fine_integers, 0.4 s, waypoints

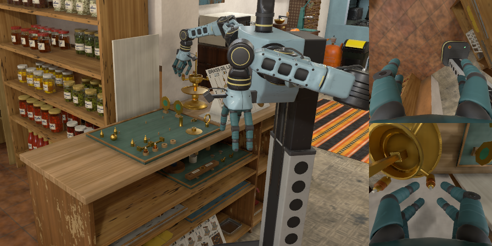R 227 -790 196, 13 -14 -98, 78 62 1, 39, tips 19 -28 130, 19 27 131, -19 21 130, -19 -20 130. L 263 428 336, 0 0 -100, 0 -100 0, 112, tips 19 66 131, 19 -66 131, -19 -66 131, -19 66 131. Base. Camera 553 1350 751, -15 -92 -37, -99 16 1
22733,-79033,19608,12887,26620,-1078,3873,1884,-2802,13048,1857,2691,13102,-1857,2093,13040,-1857,-2043,13000,26305,42782,33553,-31408,-5,32,11170,1857,6610,13104,1857,-6610,13103,-1857,-6610,13103,-1857,6612,13102,0,0,0

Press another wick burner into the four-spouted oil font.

23025,-77619,23866,13095,26991,-816,4289,1884,-2948,13134,1857,2997,13078,-1857,2908,13085,-1857,-2871,13069,26285,42775,33564,-31417,-4,20,11170,1857,6611,13104,1857,-6610,13103,-1857,-6610,13103,-1857,6615,13101,-1,-6,-6
